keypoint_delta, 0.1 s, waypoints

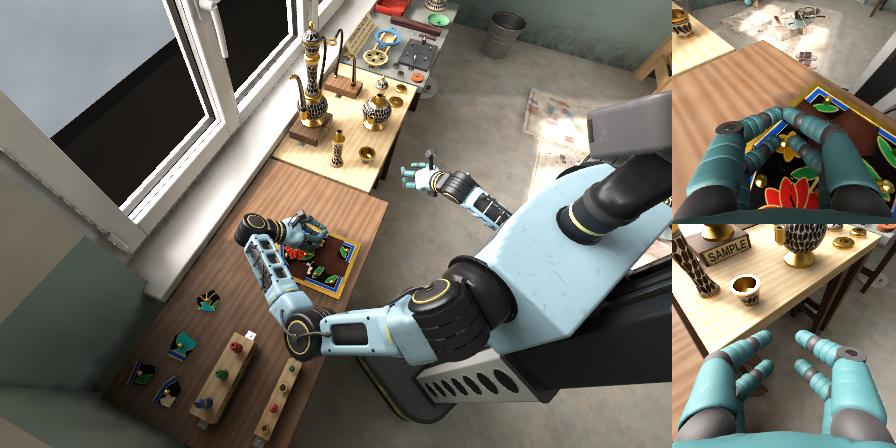R 288 801 656, -34 62 71, 90 1 43, 23, tips 19 -20 131, 19 20 131, -19 20 131, -19 -20 131. L -1 830 437, 78 56 28, 36 -4 -93, 0, tips 19 5 131, 19 -8 131, -19 -11 132, -19 13 132. Base. Camera 869, 5 87 49, 100 -6 0

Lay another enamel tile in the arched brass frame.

R500501499496498501504498504t500500500i500499500m500500500r500500500 L499500501500501500500501500t500498499i500503499m500507497r500493498
